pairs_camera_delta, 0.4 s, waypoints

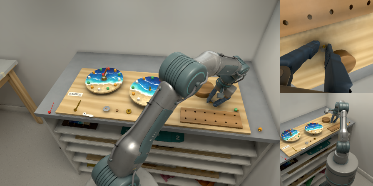R 363 38 1013, -15 58 80, -76 -59 29, 21. Base. Camera 789, -5 -71 -71

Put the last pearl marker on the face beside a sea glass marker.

position x=+0 y=+1 z=+2 rotation rx=+0.0 ry=-0.1 rz=+0.1 grip=-11
